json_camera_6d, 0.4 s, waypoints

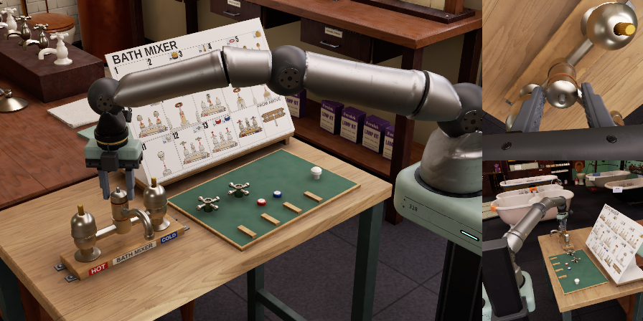R -264 70 1414, 1 88 47, 100 2 -8, 42. Base. Camera 1680, -1 -88 -47
{"arm": {"position": [-0.264, 0.070, 1.414], "rotation": [0.078, -0.467, 0.881, 0.997, 0.024, -0.076], "gripper": 0.042}, "base": [0.000, 0.000, 0.000]}

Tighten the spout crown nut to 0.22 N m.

{"arm": {"position": [-0.264, 0.071, 1.414], "rotation": [-0.742, -0.306, 0.597, 0.671, -0.356, 0.651], "gripper": 0.042}, "base": [0.000, 0.000, 0.000]}
